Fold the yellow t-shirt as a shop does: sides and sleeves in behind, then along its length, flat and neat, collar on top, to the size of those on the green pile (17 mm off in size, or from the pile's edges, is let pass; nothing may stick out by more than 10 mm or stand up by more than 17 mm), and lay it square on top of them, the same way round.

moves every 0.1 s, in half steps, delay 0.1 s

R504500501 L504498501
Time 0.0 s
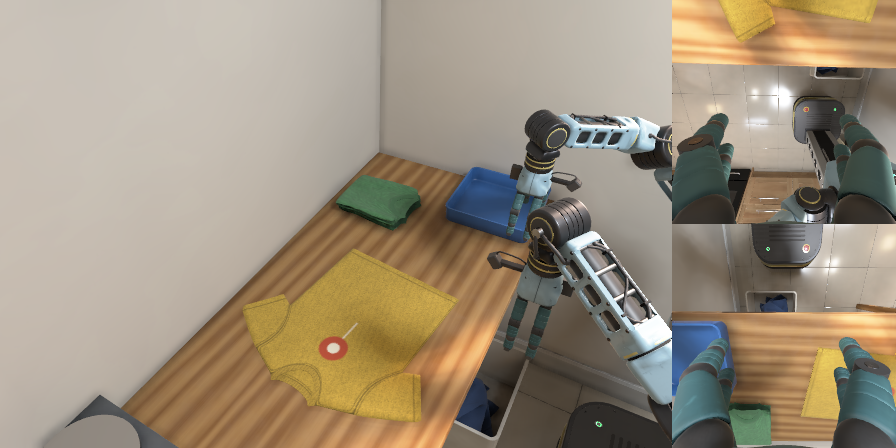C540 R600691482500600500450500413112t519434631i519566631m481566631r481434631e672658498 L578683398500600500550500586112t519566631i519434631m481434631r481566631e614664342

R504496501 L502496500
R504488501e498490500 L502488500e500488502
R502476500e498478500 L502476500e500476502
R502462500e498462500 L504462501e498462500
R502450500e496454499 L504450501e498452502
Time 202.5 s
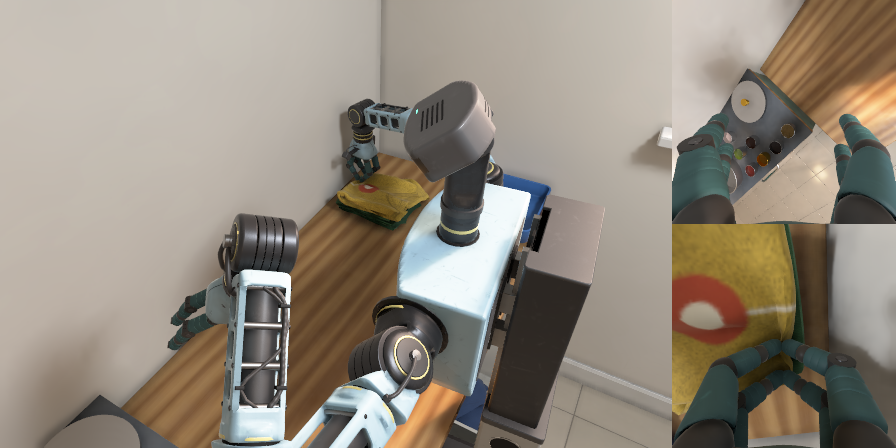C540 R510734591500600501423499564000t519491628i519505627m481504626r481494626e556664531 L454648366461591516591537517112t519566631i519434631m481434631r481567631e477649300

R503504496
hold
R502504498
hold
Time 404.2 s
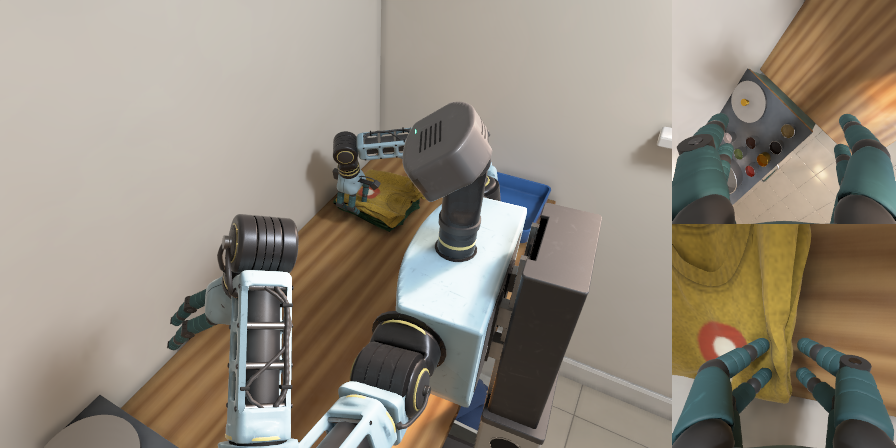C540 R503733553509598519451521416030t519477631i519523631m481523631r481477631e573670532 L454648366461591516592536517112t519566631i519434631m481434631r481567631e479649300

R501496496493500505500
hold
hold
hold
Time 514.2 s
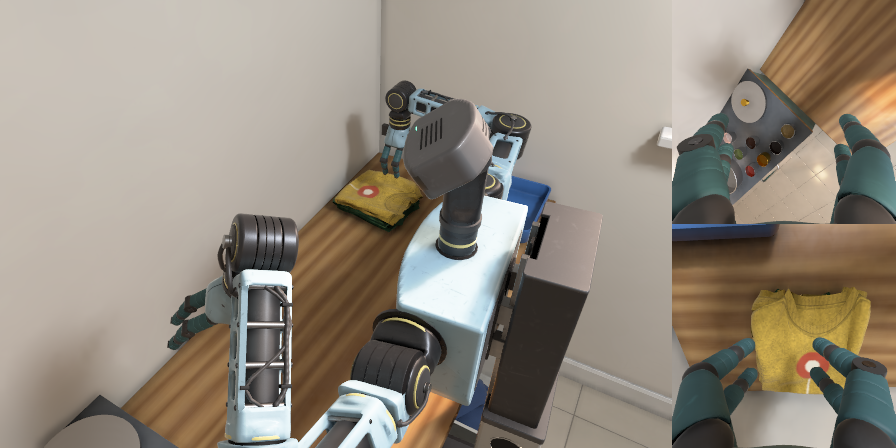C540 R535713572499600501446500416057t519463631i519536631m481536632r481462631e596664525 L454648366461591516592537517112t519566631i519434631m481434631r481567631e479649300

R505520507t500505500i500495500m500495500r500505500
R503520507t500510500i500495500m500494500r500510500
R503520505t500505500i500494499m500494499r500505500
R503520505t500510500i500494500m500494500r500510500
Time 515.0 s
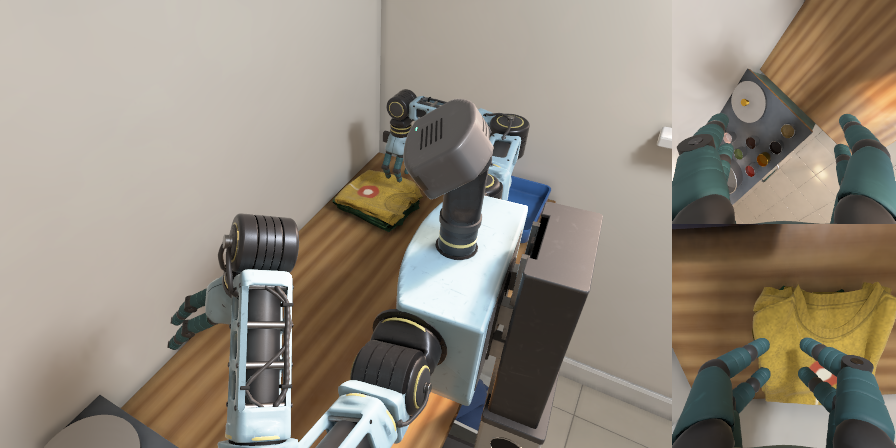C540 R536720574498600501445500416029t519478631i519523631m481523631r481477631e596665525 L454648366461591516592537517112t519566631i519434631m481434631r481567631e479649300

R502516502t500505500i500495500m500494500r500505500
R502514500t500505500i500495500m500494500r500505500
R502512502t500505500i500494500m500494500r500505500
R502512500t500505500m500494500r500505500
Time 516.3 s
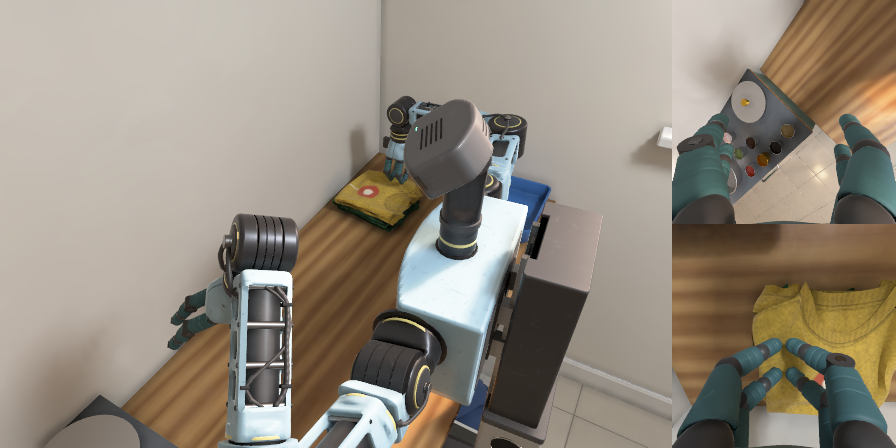C540 R536725576498600501446500416003t519490631i519510631m481509631r481490631e595665525 L454648366461591516592537517112t519566631i519434631m481434631r481567631e479649300

R500508498
R500512498
R500512498
R502512498
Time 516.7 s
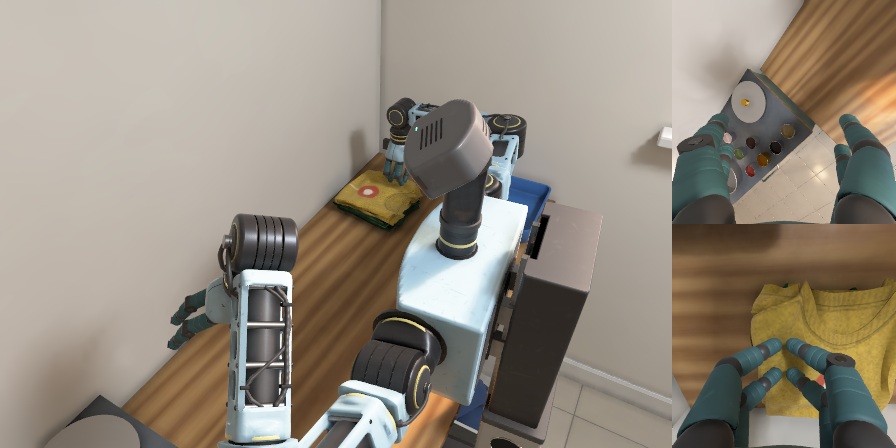C540 R536727575498600501446500416003t519490631i519510631m481510631r481490631e595665525 L454648366461591516592537517112t519566631i519434631m481434631r481567631e479649300

R502512498
R502512498
R500512498
R500512498
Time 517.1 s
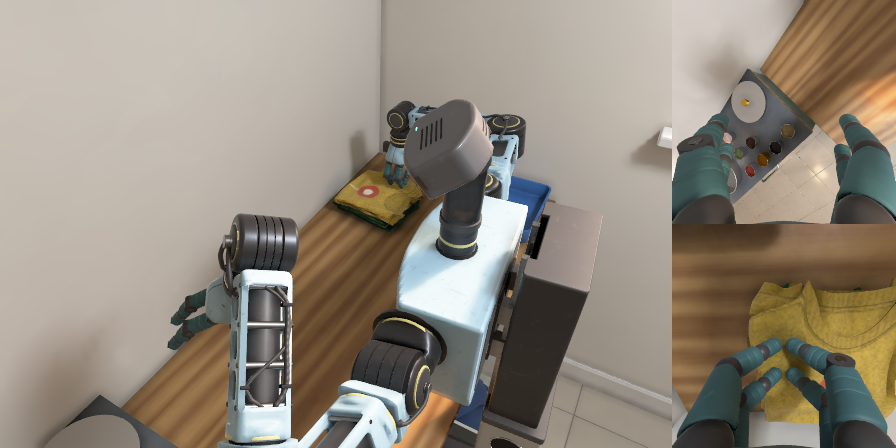C540 R536729576498600501446500416003t519490631i519510631m481510631r481490631e595665525 L454648366461591516592537517112t519566631i519434631m481434631r481567631e479649300

hold
R502506498
R502504498
R502506498
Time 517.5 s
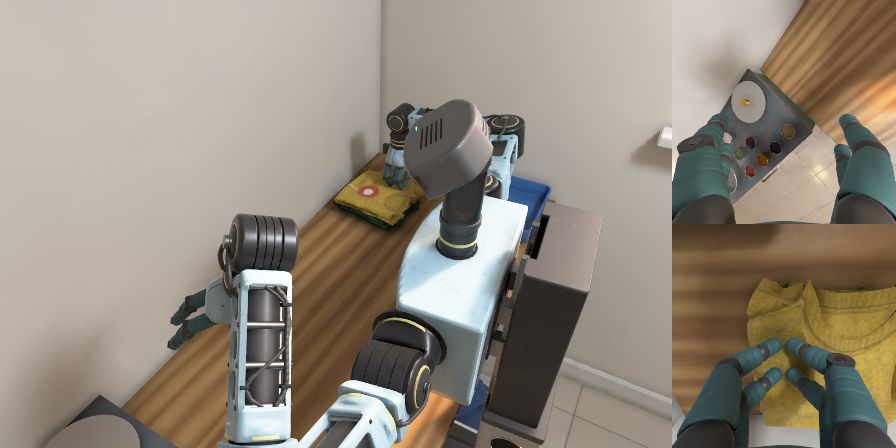C540 R536731575498600501446500416003t519490631i519510631m481510631r481490631e595665526 L454648366461591516592537517112t519566631i519434631m481434631r481567631e479649300

hold
R500504498
R500504498
R500506498t500499500
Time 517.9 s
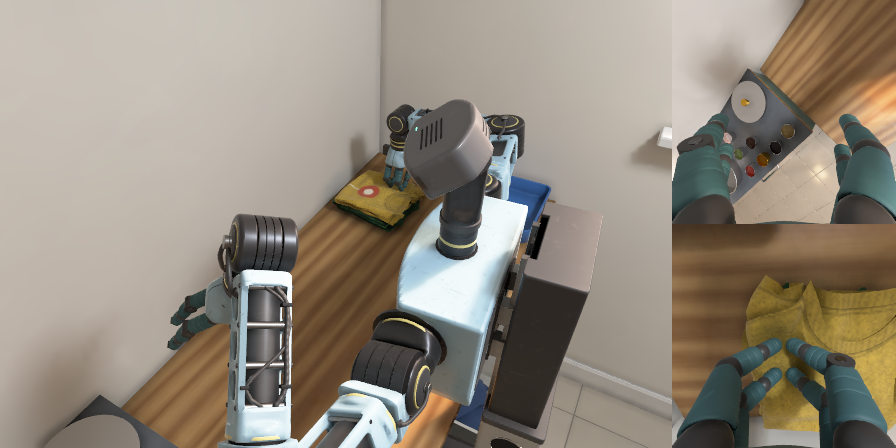C540 R536732575498600501446500416003t519490631i519510631m481510631r481490631e595665526 L454648366461591516592537517112t519566631i519434631m481434631r481567631e479649300

R502506498
R502506498
R502506498m500501500
R500508498
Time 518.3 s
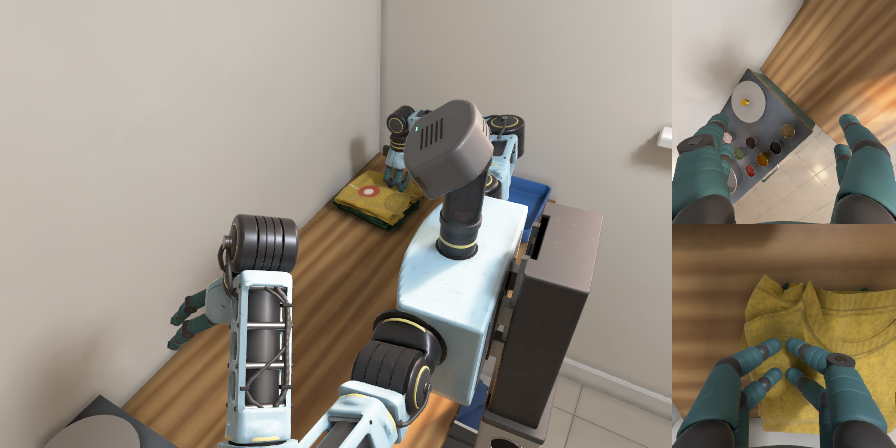C540 R536732575498600501446500416003t519490631i519510631m481509631r481490631e594665526 L454648366461591516592537517112t519566631i519434631m481434631r481567631e479649300

R502498500
R502498500
hold
Ri500502500m500501501
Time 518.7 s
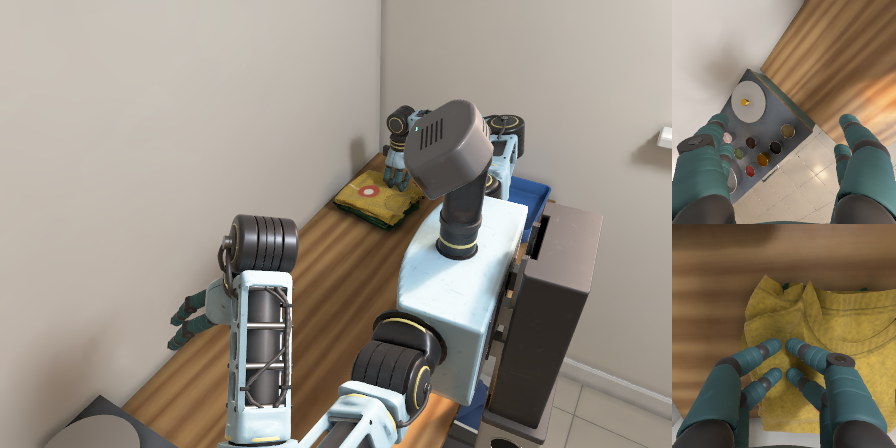C540 R536732575498600501446500416003t519490631i519509631m481510631r481490631e594665526 L454648366461591516592536517112t519566631i519434631m481434631r481567631e479649300

hold
Rm500501501
hold
Ri500501501
hold
R502500500
R504500503t500500501
Rr500499501
R505502505t500499501
R505502505
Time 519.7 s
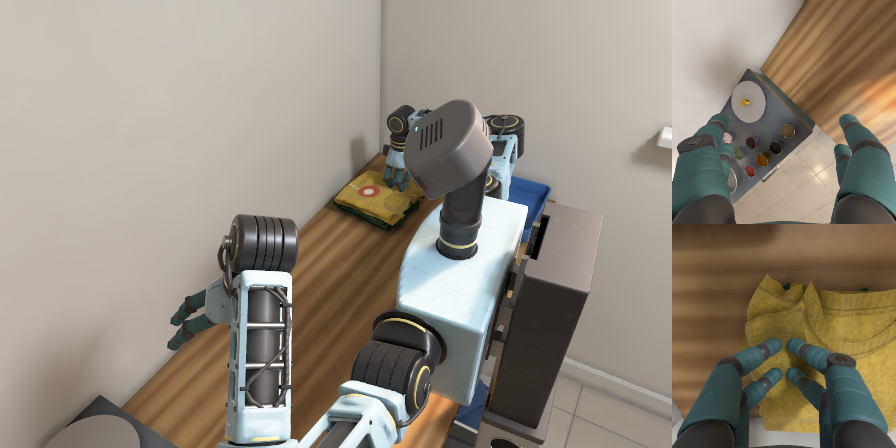C540 R536732576498600501446500416004t519491631i519511631m481510631r481490631e594665526 L454648366461591516592537517112t519566631i519434631m481434631r481567631e479649300

R505502505
R505502505i500499500
R505502505
R505502505
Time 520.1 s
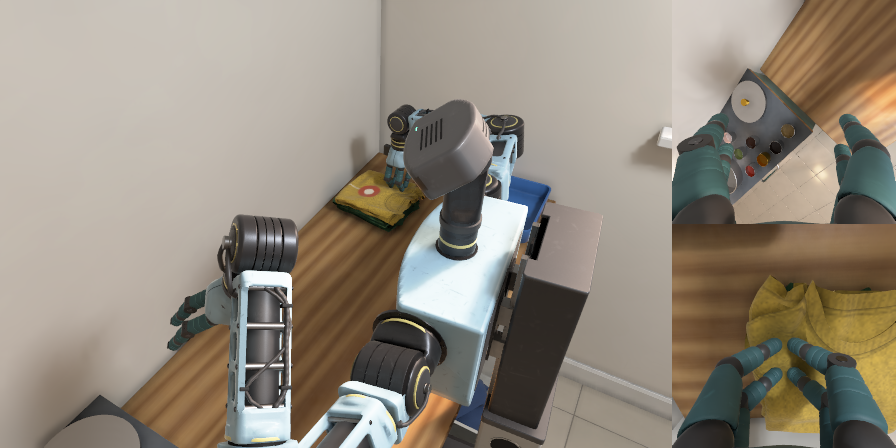C540 R537732576498600501446500416004t519491631i519511632m481511632r481490631e594665526 L454648366461591516592536517112t519566631i519434631m481434631r481567631e479649300

R505500505t500498500
R507500507i500499499m500499499
Ri500498499
hold
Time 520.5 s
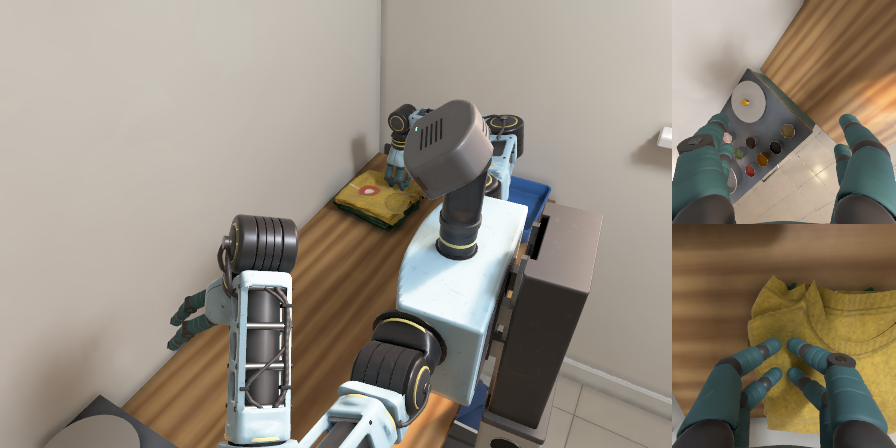C540 R537732577498600501446500416005t519490631i519511631m481511631r481490631e594665526 L454648366461591516592536517112t519566631i519434631m481434631r481567631e479649300

Rr500498500
Rm500499500
hold
Rm500498500
hold
Rr500499500
hold
R502502500t501500500
Rt501500500
Rt500501500
Rt499500500
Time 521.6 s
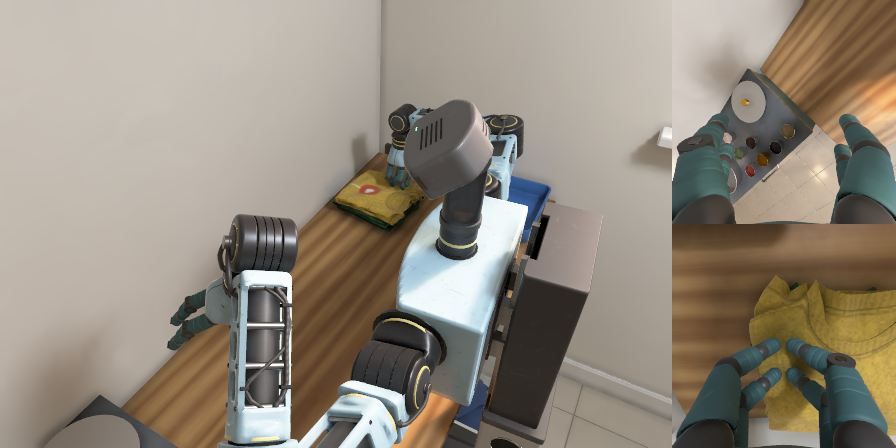C540 R538732578498600501446500416004t518490631i519510631m481510631r481490631e594665526 L454648366461591516592536517112t519566631i519434631m481434631r481567631e479649300

hold
hold
Ri500500501
Rr500500501
hold
hold
Ri500500499
Rm500500499
hold
hold
Rt501499501r500499500
hold
Rm500499500
hold
Rt500499500
Rm500499501
hold
Rr500498500
Rt499499500
Ri500500501
hold
Rr500499501
hold
Rm500500499
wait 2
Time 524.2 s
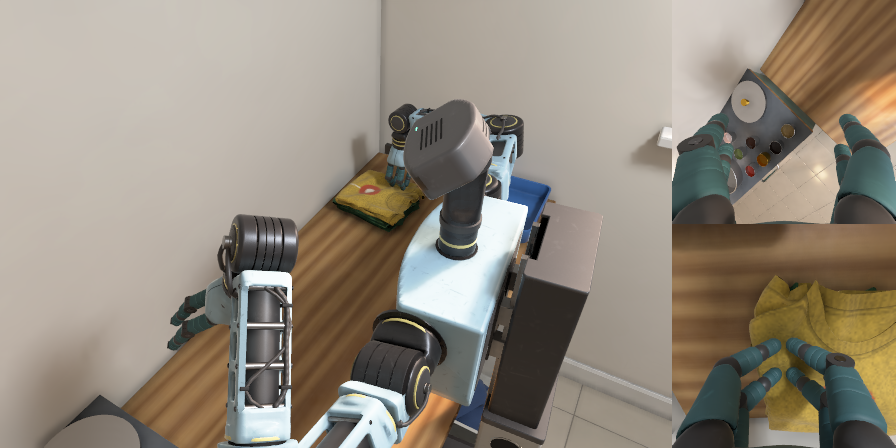C540 R538732578498600501446500416004t518490631i519510632m481510631r481490631e594665526 L454648366461591516592536517112t519566631i519434631m481434631r481567631e479649300

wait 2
Rt501500500
hold
Ri500500499
hold
R502500500t500500501m500500501
R504500503
R503500505r500499500
R503502505
R503502505
R505502505
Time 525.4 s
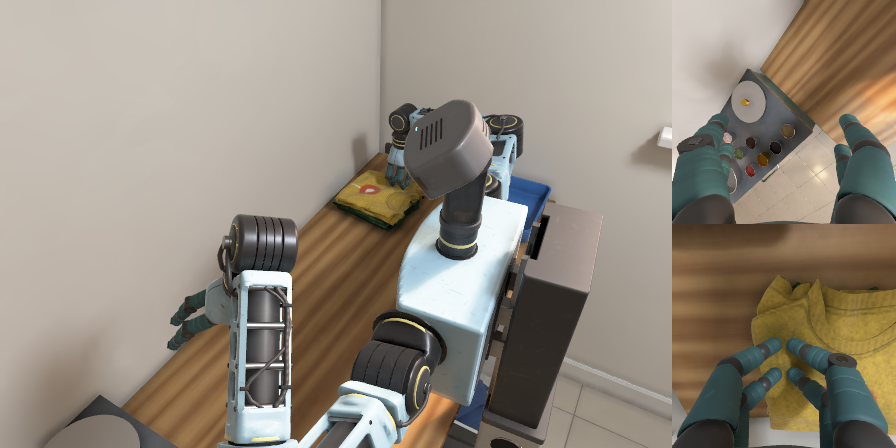C540 R538732578498600501445500416004t519490632i519510631m481511632r481490631e594665526 L454648366461591516592536517112t519566631i519434631m481434631r481567631e479649300

R505502505t499499500m500498499
R505502505i500500501
R505502505
R503502505t500499500
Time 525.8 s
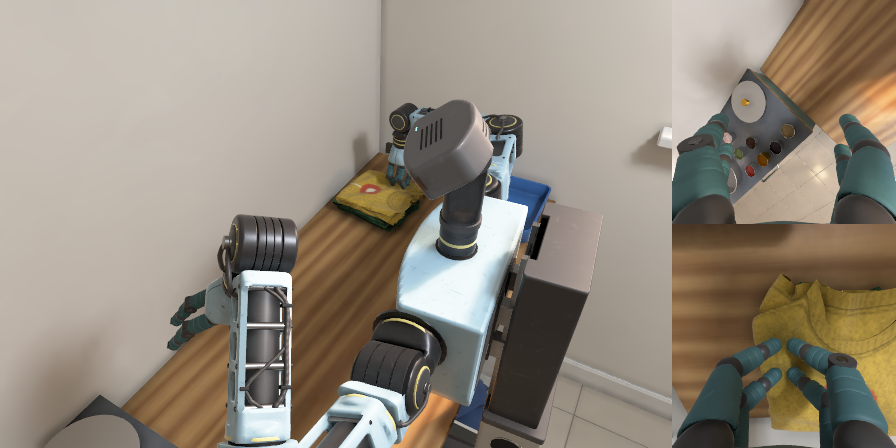C540 R538732579498600501446500416004t518490631i519511631m481511631r481490631e594665526 L454648366461591516592536517112t519566631i519434631m481434631r481567631e479649300

R503502505i500499500
Ri500498500
Ri500497499r500500501
hold
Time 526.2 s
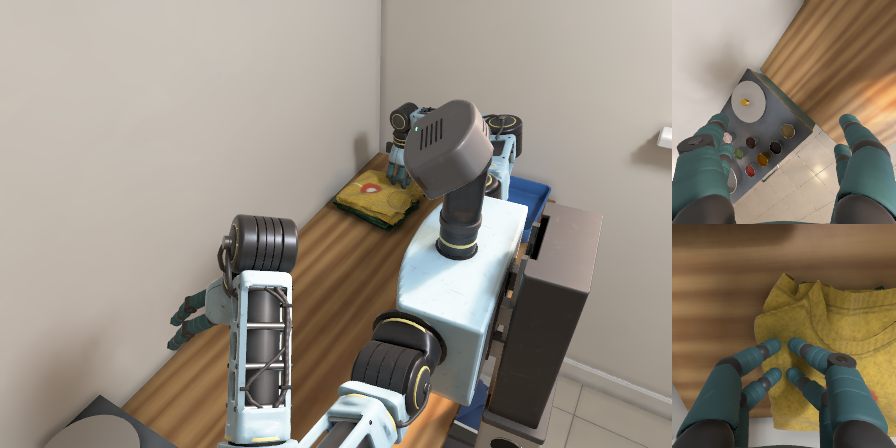C540 R539732580498600501445500416006t518490631i519512632m481510631r481490631e593665526 L454648366461591516592536517112t519566631i519434631m481434631r481567631e479649300

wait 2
Ri500498499
Rt500500499
Ri500498499r500499500
hold
R500498500
R500494500t500500501
R500486500r500499500
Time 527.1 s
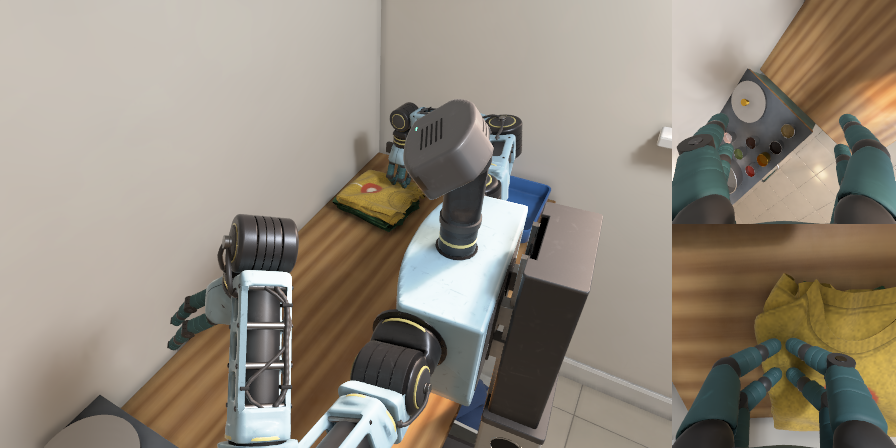C540 R539732580498600501445500416004t518490630i519509631m481510631r481490631e593665526 L454648366461591516592537517112t519566631i519434631m481434631r481567631e479649300

R502480498
R502474498r500500499
R500470498i500501501
R496466499m500501500r500501500
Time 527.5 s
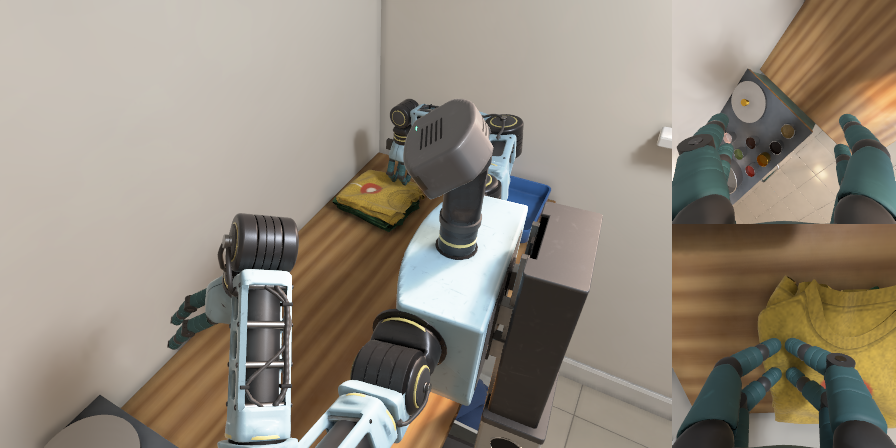C540 R539729580498600501445500416003t518490631i519509630m481509631r481490631e594665526 L454648366461591516592537517112t519566631i519434631m481434631r481567631e479649300

R488466500
R481466503
R475468504
R473470503
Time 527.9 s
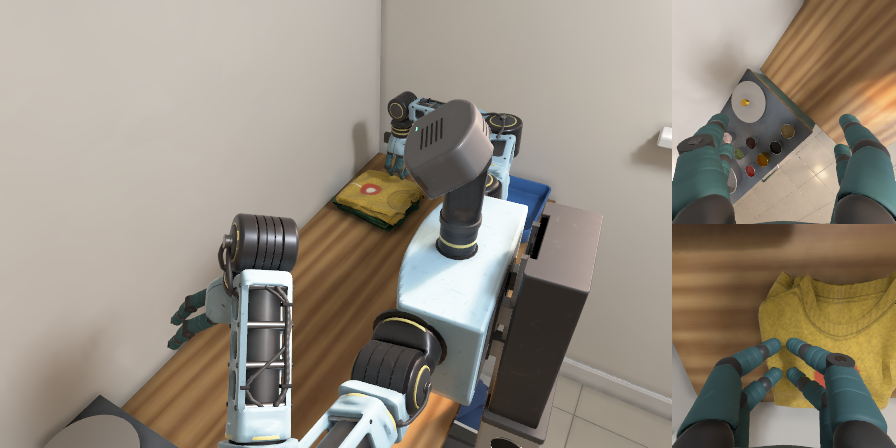C540 R536724581498600501446500416004t518490631i519510631m481510631r481490631e593665526 L454648366461591516592537517112t519566631i519434631m481434631r481567631e479649300

R473474501
R473476501
R476480500
R476484500
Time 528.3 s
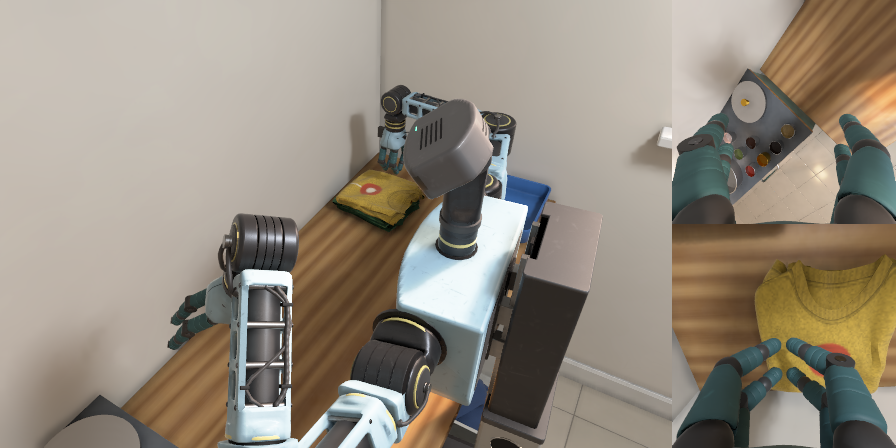C540 R532719581498600501445500416004t518490631i519510632m481510631r481490631e589665528 L454648366461591516592537517112t519566631i519434631m481434631r481567631e479649300

R480488498
R484492499
hold
hold
